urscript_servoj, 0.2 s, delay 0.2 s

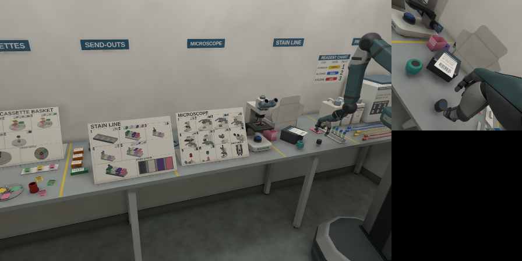R joints 58 50 136 -43 0, 287 -329 103, 0 0 -100, 54 -84 0, 30, tips 15 16 125, 15 78 126, 6 43 75. Torso joints 756. Base. Camera 1105 1143 796, 0 -90 -43, -100 -1 3
servoj([1.0052, 0.8773, 2.3673, -0.7522, 0.0000])
rq_move(176)
set_thumb([0.015, 0.016, 0.125])
set_index([0.015, 0.078, 0.126])
set_middle([0.006, 0.043, 0.075])
set_torso([0.756])
set_base([0.000, 0.000, 0.0000])

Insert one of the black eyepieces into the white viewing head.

servoj([1.0080, 0.9880, 2.3120, -0.8073, -0.0027])
